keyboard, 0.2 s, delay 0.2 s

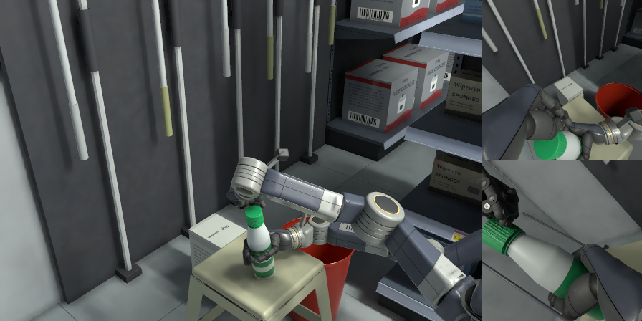R 9 847 1010, -46 2 -89, -89 -5 46, 13, tips 18 23 122, 22 58 124, 5 43 121, -11 55 119, -25 66 109. L 32 718 1056, 36 90 23, 53 1 -85, 0, tips 14 -57 118, 22 -44 123, 5 -42 118, -10 -43 55, -22 -43 50. Camera 1415, -1 48 88, 100 2 0

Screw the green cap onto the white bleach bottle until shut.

R> x13 index 0 5 3 middle 0 -4 -3 L> thumb 0 5 1 index 1 -2 1 middle 0 -2 0 ring 0 2 4 little 1 2 4
